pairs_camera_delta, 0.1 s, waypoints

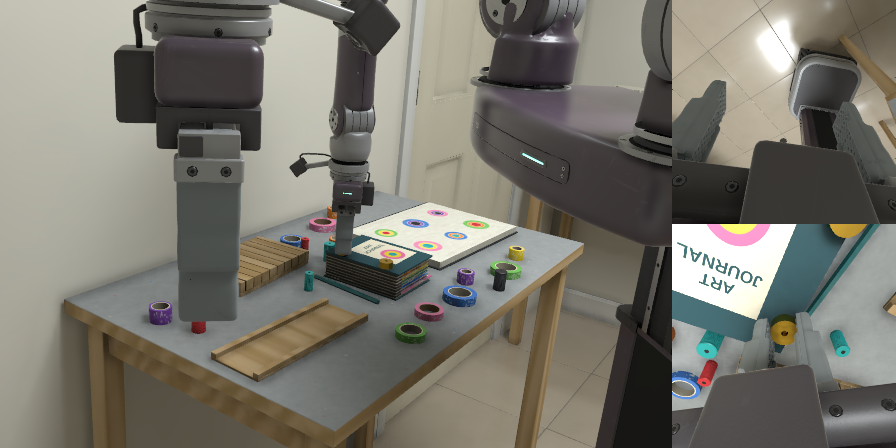R 13 36 1291, -6 95 32, -1 32 -95, 22. L -72 19 411, -6 94 32, -16 -33 93, 94. Base. Camera 515, 6 -95 -32

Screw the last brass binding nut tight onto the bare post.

R: position x=-1 y=+0 z=+1 rotation rx=-0.2 ry=-0.4 rz=-0.3 grip=-9 | L: position x=-1 y=+0 z=+0 | base forward=+0 left=+0 turn_left=+0.0
